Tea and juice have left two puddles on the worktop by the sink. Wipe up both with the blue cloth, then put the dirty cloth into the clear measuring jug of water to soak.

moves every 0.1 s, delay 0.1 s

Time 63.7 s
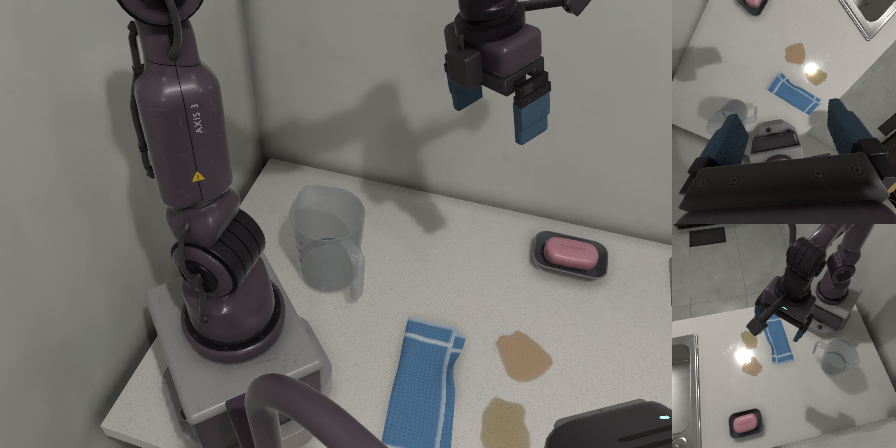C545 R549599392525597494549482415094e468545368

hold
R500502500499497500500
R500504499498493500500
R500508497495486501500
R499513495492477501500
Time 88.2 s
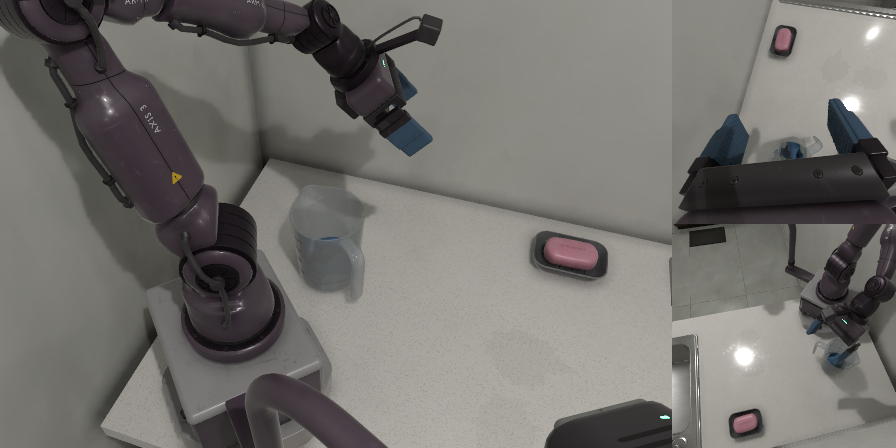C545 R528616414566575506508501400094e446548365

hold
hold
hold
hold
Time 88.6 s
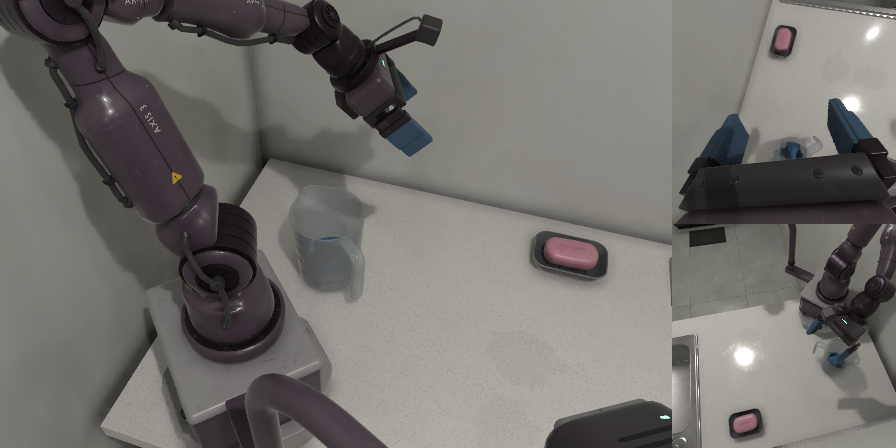C545 R528616414566575506508500400094e446548365

hold
hold
hold
hold
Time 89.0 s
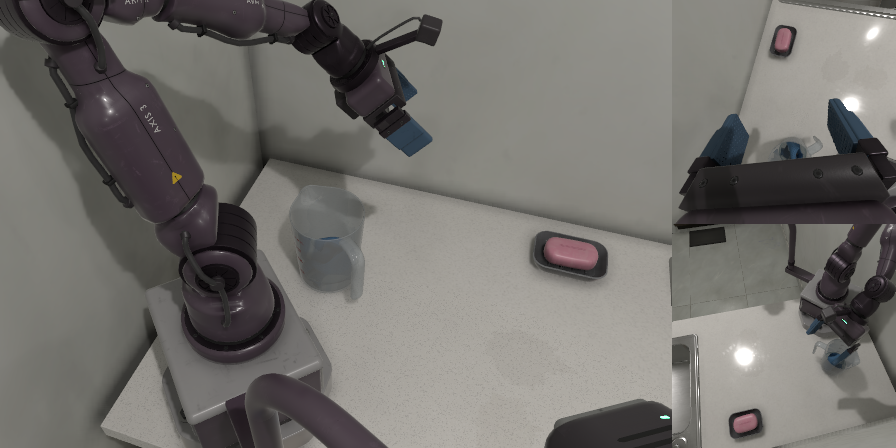C545 R528616414566575506508500400094e446548365

hold
hold
hold
hold
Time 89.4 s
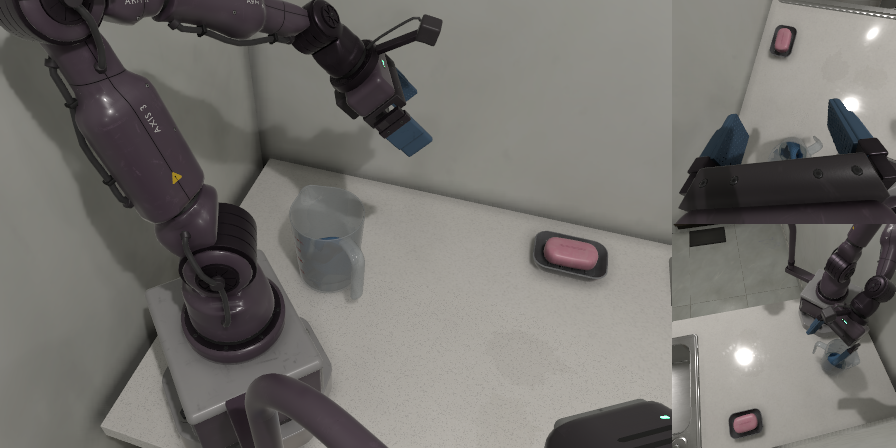C545 R528616414566575506508501400094e446548365

done
